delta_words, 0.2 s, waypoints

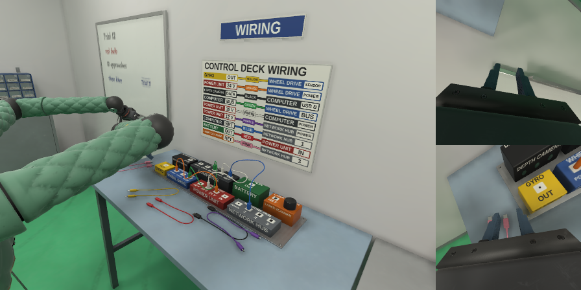R -359 509 1180, 56 76 34, 50 3 -87, 35. L -460 379 1357, 39 67 63, -87 4 49, 35. Base. Camera 587, 1 34 94, 100 -4 0

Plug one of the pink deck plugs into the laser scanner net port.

R left 17 down 18 away 13 tipnear 1 ccw 1 tipright 1 L left 20 down 4 away 13 tipaway 2 tipleft 1 B500500500
